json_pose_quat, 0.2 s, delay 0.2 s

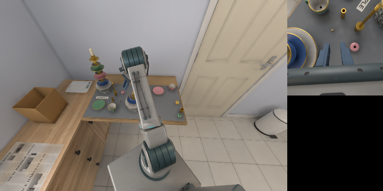R 618 -85 960, -5 50 -87, 99 11 1, 22. Base. Head -31 48. Camera -8 109 1553, 58 -35 -74, -52 -86 0
{"arm": {"position": [0.618, -0.085, 0.960], "rotation": [0.190, -0.645, -0.719, -0.175], "gripper": 0.022}, "base": [0.000, 0.000, 0.000], "head": [-0.541, 0.831]}

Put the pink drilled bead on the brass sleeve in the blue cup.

{"arm": {"position": [0.634, -0.083, 0.946], "rotation": [0.188, -0.654, -0.711, -0.177], "gripper": 0.046}, "head": [-0.539, 0.831]}
